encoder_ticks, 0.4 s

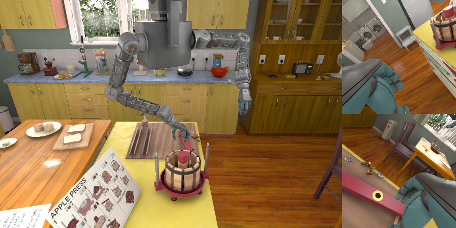R joints -22 20 -36 110 22 -47 -33, 240 -20 949, 0 0 -100, 43 90 1, 54, tips 15 13 124, 24 81 126, 6 82 125, -10 40 66. L joints 44 86 -79 125 44 -31 34, 411 314 1141, 0 0 -100, -90 44 0, 36, tips 15 -22 124, 24 -73 125, 6 -73 125, -10 -40 67. Torso joints 738. Base. Camera 1245 -629 1692, -79 43 -44, 47 88 0
1801,2279,1633,3295,2297,1512,1670,54,15,13,124,24,81,126,6,82,125,-10,40,66,2553,3029,1152,3473,2553,1701,2433,36,15,-22,124,24,-73,125,6,-73,125,-10,-40,67,738,0,0,2048

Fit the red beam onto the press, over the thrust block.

1843,2217,1552,3197,2268,1534,1634,54,15,12,124,24,81,126,6,82,125,-10,41,66,2514,3128,1138,3430,2593,1812,2408,36,15,-21,124,24,-73,126,6,-72,125,-10,-41,66,738,0,0,2048
